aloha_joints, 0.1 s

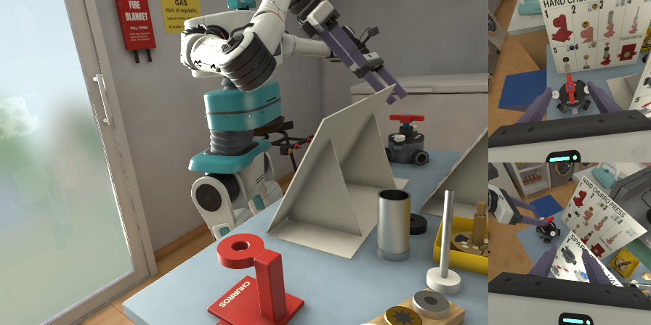R joints 77 43 -44 136 -104 100 51, 415 -106 333, 54 33 -78, 53 -85 0, 64. L joints 72 51 -74 131 -134 79 63, 500 139 201, 64 -18 -74, -27 -96 0, 90. Torso joints 386. Base. Camera 564 -1017 386, -46 84 -31, 89 44 -12
[1.255, 0.895, -1.287, 2.286, -2.344, 1.374, 1.099, 0.71, 1.339, 0.752, -0.770, 2.382, -1.808, 1.746, 0.883, 0.50, 0.386, 0.000, 0.000, 0.000]

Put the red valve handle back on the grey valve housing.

[1.325, 0.915, -1.219, 2.349, -2.223, 1.457, 1.103, 0.71, 1.339, 0.752, -0.770, 2.382, -1.808, 1.746, 0.883, 0.50, 0.386, 0.000, 0.000, 0.000]
